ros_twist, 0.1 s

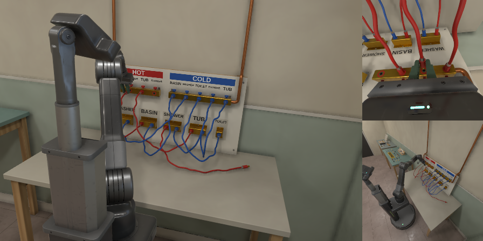R 726 253 1140, 51 1 -86, -1 100 0, 16. Base. Camera -701 -380 1531, 92 19 -34, 23 -97 6

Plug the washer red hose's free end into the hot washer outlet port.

twist: {linear: {x: 0.013, y: 0.000, z: 0.003}, angular: {x: 0.04, y: 0.18, z: 0.01}}
gripper: {position: 0.000}
cmd_vel: {linear: {x: 0.000, y: 0.000}, angular: {z: 0.00}}
